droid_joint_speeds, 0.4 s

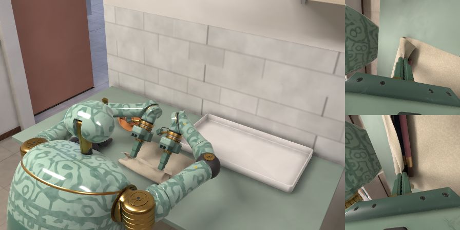R joints 113 17 -86 76 -114 147 98, 503 -72 50, -63 0 -78, 78 0 -63, 2. L joints 113 17 -87 76 -114 146 97, 505 79 46, -62 1 -78, 78 0 -62, 2. Torso joints 110. Base. Camera -439 -750 972, 72 48 -50, 57 -82 2

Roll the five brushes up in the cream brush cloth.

[0.02, -0.04, -0.08, -0.13, 0.02, 0.05, -0.13, 1.00, 0.01, -0.04, -0.08, -0.13, 0.02, 0.04, -0.13, 1.00, 0.000, 0.000, 0.000, 0.000]
